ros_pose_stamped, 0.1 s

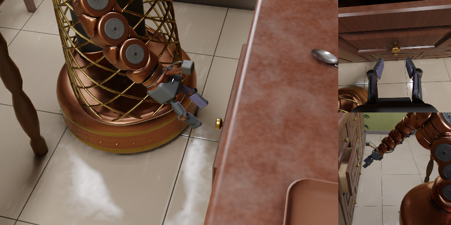R 654 36 590, 41 58 -70, 81 -59 -2, 56. Camera 1355 -260 1419, -65 21 -74, 35 94 -5
pose: {position: {x: 0.6544, y: 0.0359, z: 0.5903}, orientation: {x: -0.824, y: -0.414, z: -0.342, w: 0.183}}
gripper: {position: 0.0560}

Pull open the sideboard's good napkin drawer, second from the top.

pose: {position: {x: 0.6584, y: 0.0345, z: 0.5812}, orientation: {x: -0.807, y: -0.415, z: -0.374, w: 0.191}}
